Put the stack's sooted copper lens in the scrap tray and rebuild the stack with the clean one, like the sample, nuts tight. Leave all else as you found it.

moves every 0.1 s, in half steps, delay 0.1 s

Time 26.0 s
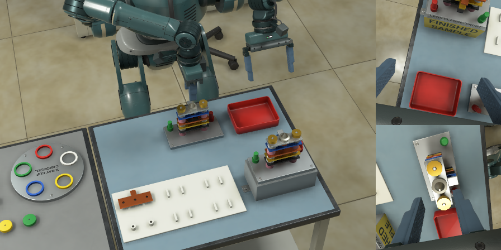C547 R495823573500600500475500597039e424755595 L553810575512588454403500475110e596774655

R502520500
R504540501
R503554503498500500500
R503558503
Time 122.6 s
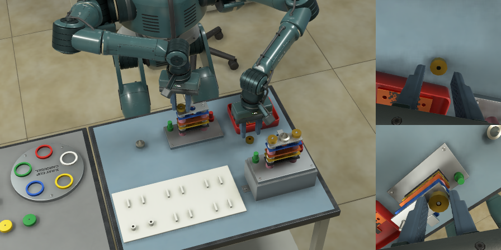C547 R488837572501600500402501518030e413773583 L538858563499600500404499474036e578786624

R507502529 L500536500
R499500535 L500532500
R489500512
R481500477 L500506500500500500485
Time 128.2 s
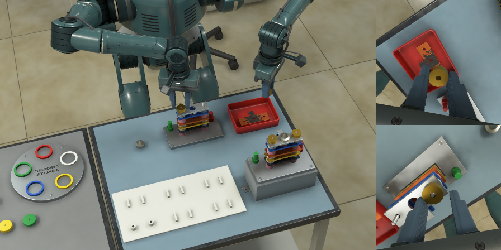C547 R487837574502600500402502517031e412773584 L551829577499600501452500412024e588772642

R498500452
R515502481
R523502522
R518500552
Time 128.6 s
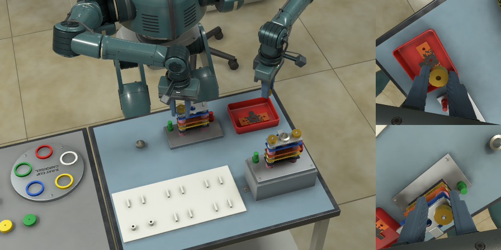C547 R488838567501600500402501518030e413775583 L551829577499600501452500412024e588772642

R509498564
R505498555
R498500531e494488507
hold
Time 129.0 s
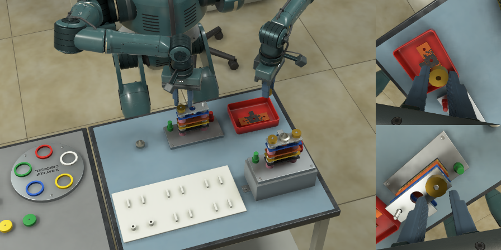C547 R489838578501600500402501518030e414774583 L551829577499600501452500412024e588772642

R500500502
hold
R499500498
R490500483
R482500466
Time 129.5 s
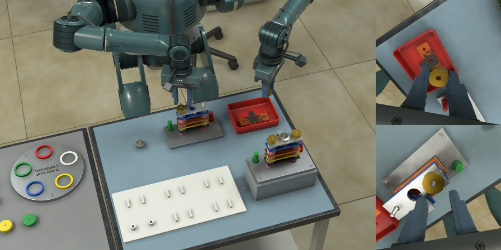C547 R489838578501600500402501518030e414772584 L551829577499600501452500412024e588772642

R480500448
R487500439
R498500452
R515500481
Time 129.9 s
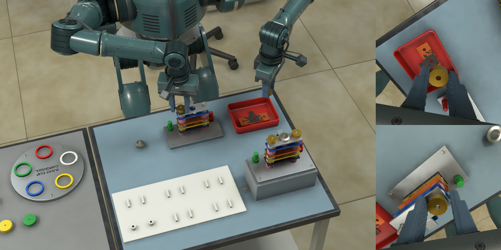C547 R486838569501600500402501517030e412775583 L551829577499600501452500412024e588772642

R525500523
R518500552
R509500564
R505500555
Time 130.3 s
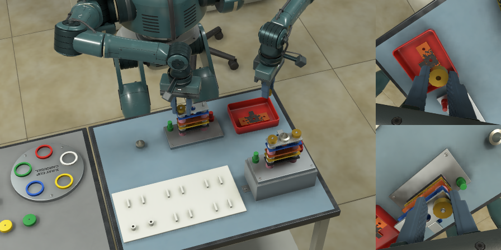C547 R488838571500600500402500518031e414775583 L551829577499600501452500412024e588772642

R497500528e493490504
R490500499e491492504
R491500487
R493500486
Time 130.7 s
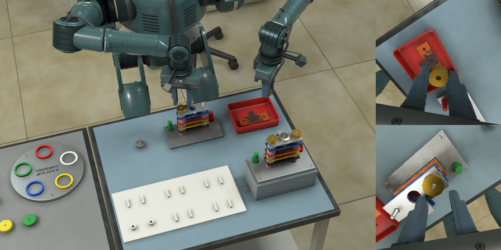C547 R488838577501600500402501518030e413773584 L551829577499600501452500412024e588772642

R493500488
R490500483
R487502460
R486500441
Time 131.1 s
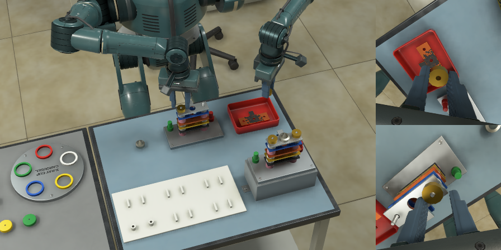C547 R487838575501600500402501517031e412773584 L551829577499600501452500412024e588772642

R500500452
R515500481
R523502524
R516500551
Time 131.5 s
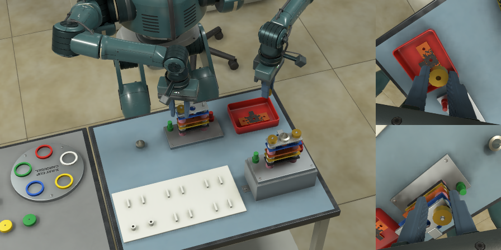C547 R487838566501600500402501518030e413775583 L551829577499600501452500412024e588772642

R508500566
R507498564
R498498531
R490500498
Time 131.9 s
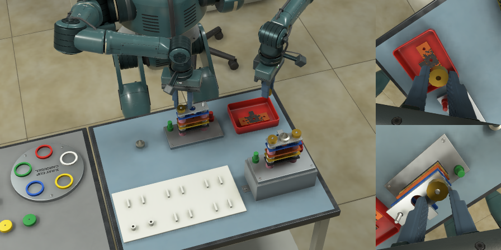C547 R489838577501600499402501517030e414774583 L551829577499600501452500412024e588772642

R491500487
R491502487
R491500485e493496502
R494500484
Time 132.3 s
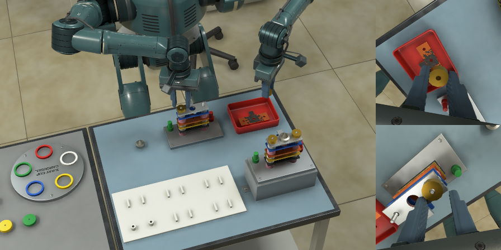C547 R487838576501600500402501518030e412774583 L551829577499600501452500412024e588772642

R499500479
R502500474
R502500482
hold
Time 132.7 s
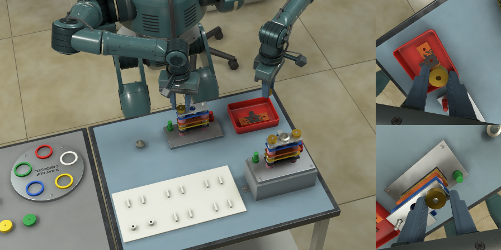C547 R487838572501600500402501518030e413774583 L551829577499600501452500412024e588772642

hold
R500500500
hold
R500500500500500500487
hold
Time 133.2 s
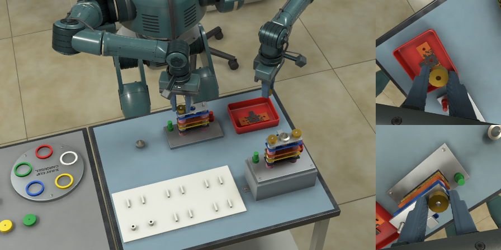C547 R488838572501600500402501518030e413774583 L551829577499600501452500412024e588772642

hold
hold
R500500500500508500500
R500500500500546500490
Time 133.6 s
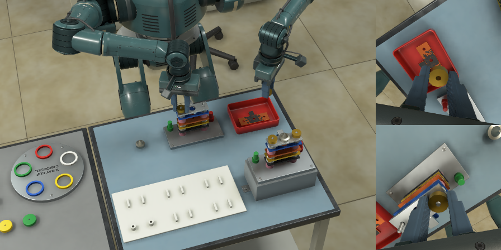C547 R488838572501600500402501518025e413774583 L551829577499600501452500412024e588772642

R500500500500590500500
R500500500500610500500e505474512
R500500500500612500500
R500500500500588500500
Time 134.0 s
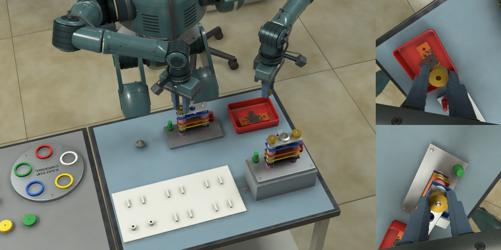C547 R488838572501600500423501564024e414771584 L551829577499600501452500412024e588772642

R500500500500558500500
R500500500500478500500
hold
hold
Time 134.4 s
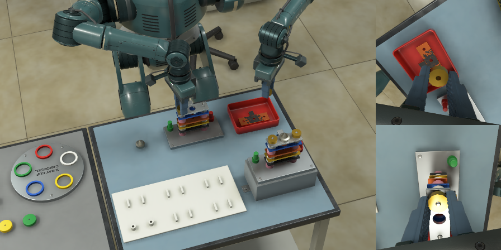C547 R488838572501600500448501586023e414769585 L551829577499600501452500412024e588772642

hold
hold
R500500500500498500513
hold
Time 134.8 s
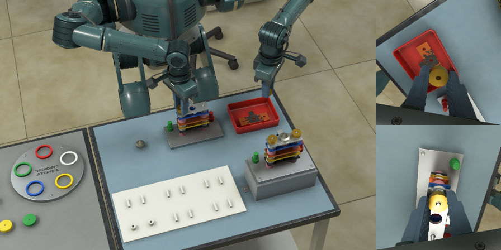C547 R488838572501600500441501581024e414770585 L551829577499600501452500412024e588772642

hold
hold
R495496495500494500503
R487486486500486500500
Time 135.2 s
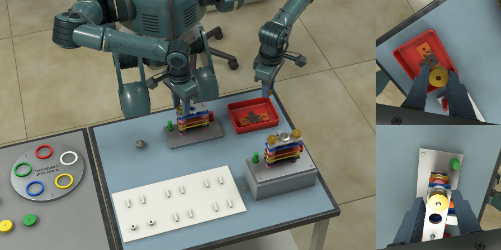C547 R488838572501600500440501580039e414770585 L551829577499600501452500412024e588772642

R476488473500472500500 L486500499
R463508460500452500500e470516495 L459502498
R450532454500438500500e461528492 L429502496
R436546459500432500500 L406504495
